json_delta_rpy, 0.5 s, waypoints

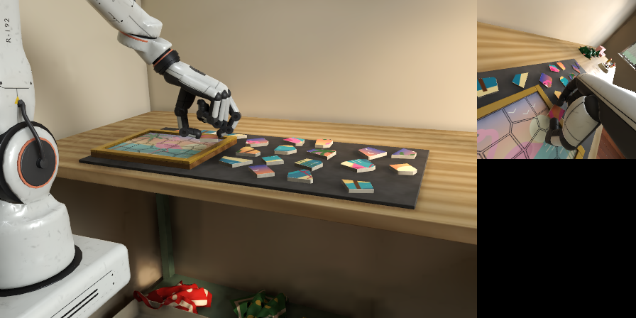R 541 -92 43, 1 -2 -100, 40 -92 2, 20, tips 24 38 155, 24 94 157, 9 64 89, -14 60 80, -31 59 72. Camera -384 -569 309, 88 38 -29, 39 -92 -3

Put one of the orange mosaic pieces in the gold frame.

{"arm": {"position": {"x": 19.4, "y": 114.4, "z": -3.3}, "rotation": {"roll": 0.6, "pitch": 0.6, "yaw": -18.1}, "grip": 0.04, "thumb": {"thumb_x": 0.7, "thumb_y": 9.0, "thumb_z": -3.1}, "index": {"index_x": 1.0, "index_y": -8.8, "index_z": -3.3}, "middle": {"middle_x": 0.0, "middle_y": 0.0, "middle_z": -0.1}, "ring": {"ring_x": -0.3, "ring_y": 0.4, "ring_z": -0.3}, "little": {"little_x": 0.8, "little_y": -0.3, "little_z": 0.7}}}
